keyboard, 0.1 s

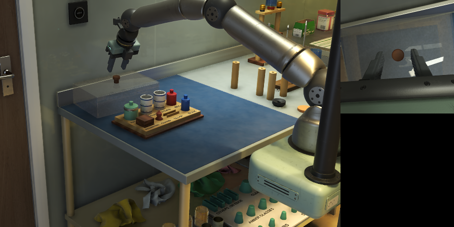R -181 595 1840, -28 88 39, 81 0 59, 48. Camera 738, 1 39 92, 100 -3 0

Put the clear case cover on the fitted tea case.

> a1 f2 w1
